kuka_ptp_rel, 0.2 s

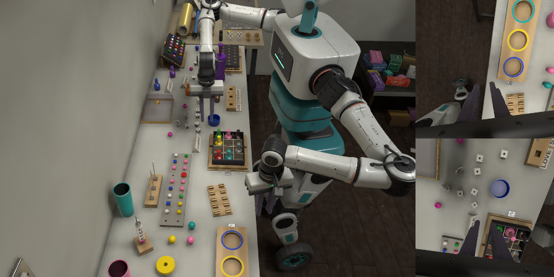R joints 96 30 -106 112 -89 71 -1, 396 -73 105, 1 9 -100, -99 15 1, 25. L joints 117 98 -121 127 -95 89 -57, 299 419 123, 0 0 -100, 100 5 0, 25. Torso joints 385. Base. Camera 578 1018 1029, -12 -72 -69, -99 17 0

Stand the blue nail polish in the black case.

R: PTP_REL {A1 0.39, A2 8.52, A3 -0.98, A4 0.44, A5 -0.12, A6 -1.78, A7 -2.28}
R: GRIP(30.1)
